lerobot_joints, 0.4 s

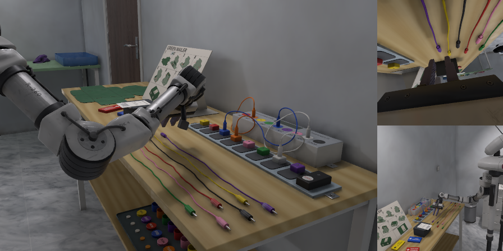R joints 43 50 -78 102 88 -80 126, 685 233 65, -18 69 -70, -97 -25 0, 22. Torso joints 682. Base. Camera 536 -773 368, 20 93 -30, 98 -21 0
{"j1.pos": 42.6, "j2.pos": 50.3, "j3.pos": -77.5, "j4.pos": 101.5, "j5.pos": 88.4, "j6.pos": -79.8, "j7.pos": 126.1, "grip.pos": 20, "t1.pos": 682.1, "forward.pos": 0.0, "left.pos": 0.0, "turn_left.pos": 0.0}

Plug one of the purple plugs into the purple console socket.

{"j1.pos": 39.0, "j2.pos": 48.2, "j3.pos": -80.2, "j4.pos": 97.7, "j5.pos": 86.0, "j6.pos": -76.2, "j7.pos": 123.4, "grip.pos": 20, "t1.pos": 682.2, "forward.pos": 0.2, "left.pos": 0.0, "turn_left.pos": 0.0}
